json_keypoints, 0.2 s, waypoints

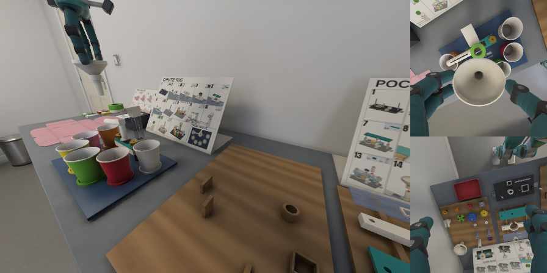R 285 -332 369, 0 0 -100, 0 100 0, 126, tips 0 -75 146, 12 74 147, -12 74 147. L 241 569 310, 1 1 -100, -35 -94 -1, 69, tips 0 45 145, 12 -40 146, -12 -40 146. Base. Head 46 24. Camera 172 66 271, 64 66 -41, 72 -70 0
{"right": {"points": [284.8, -331.2, 489.5, 284.7, -404.6, 369.7, 284.6, -258.5, 369.3], "thumb": [0.0, -74.9, 145.6], "index": [11.5, 73.7, 146.7], "middle": [-11.5, 73.7, 146.7]}, "left": {"points": [239.2, 568.0, 430.3, 225.0, 527.5, 309.7, 256.4, 610.4, 310.8], "thumb": [0.0, 45.4, 145.5], "index": [11.5, -40.4, 146.4], "middle": [-11.5, -40.2, 146.4]}, "base": [0.0, 0.0, 0.000], "head": [0.800, 0.419]}

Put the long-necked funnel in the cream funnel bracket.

{"right": {"points": [284.6, -332.0, 489.8, 284.7, -405.0, 369.8, 284.7, -258.9, 369.8], "index": [11.5, 73.6, 146.8], "middle": [-11.5, 73.6, 146.8]}, "left": {"points": [237.9, 574.4, 418.2, 226.1, 541.5, 297.7, 252.2, 610.5, 298.9], "thumb": [0.0, 33.2, 144.6], "index": [11.5, -30.5, 145.5], "middle": [-11.5, -31.0, 145.5]}, "base": [-0.8, -0.3, 0.000], "head": [0.794, 0.419]}
